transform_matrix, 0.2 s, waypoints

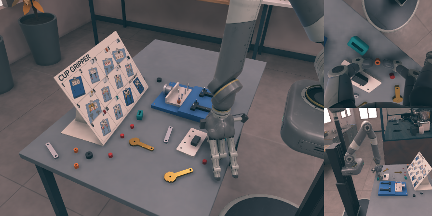R 350 101 6, 0 0 -100, -56 83 0, 23, tips 0 -24 158, 30 125 157, 0 22 160, -30 125 157. Base. Camera 228 822 750, 33 -72 -61, -91 -42 0
matrix: -0.828 -0.561 -0.003 0.350 -0.561 0.828 -0.002 0.101 0.004 -0.001 -1.000 0.006; gripper: 0.023; thumb: 0.000 -0.024 0.158; index: 0.030 0.125 0.157; middle: 0.000 0.022 0.160; ring: -0.030 0.125 0.157
base: 0.000 0.000 0.000

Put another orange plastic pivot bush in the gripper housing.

matrix: -0.828 -0.561 -0.002 0.349 -0.561 0.828 -0.003 0.102 0.003 -0.001 -1.000 0.005; gripper: 0.013; thumb: 0.000 -0.019 0.158; index: 0.030 0.125 0.156; middle: 0.000 0.017 0.160; ring: -0.030 0.126 0.156
